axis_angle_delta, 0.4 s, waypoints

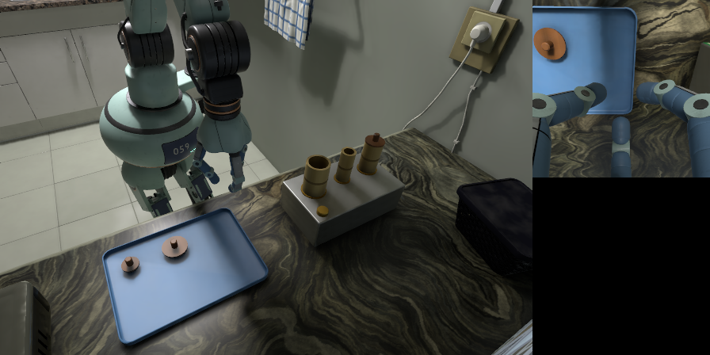R 449 -156 1030, -1 1 -100, 76 65 0, 32, tips 0 -24 146, 21 12 146, -21 12 147. Camera 806 -469 1453, -47 58 -67, 75 66 3

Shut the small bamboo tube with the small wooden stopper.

position: -5.8 -12.6 -4.6; rotation: -0.94 0.34 -0.10 0.4; gripper: 3.2; thumb: 0.0 0.0 0.0; index: 0.0 0.0 0.0; middle: 0.0 0.0 0.0
